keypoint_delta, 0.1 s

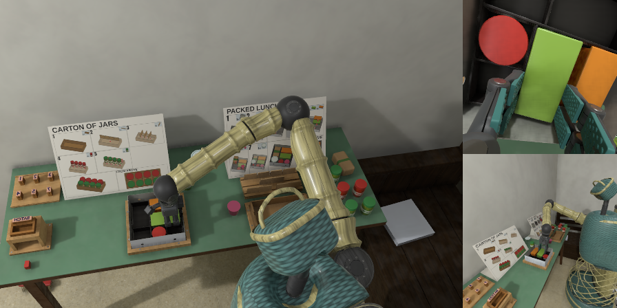R -180 1362 831, -3 99 17, -19 -17 97, 51. Camera 2204, 2 77 64, 100 -3 0

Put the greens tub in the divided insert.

R499500499504502491500499510
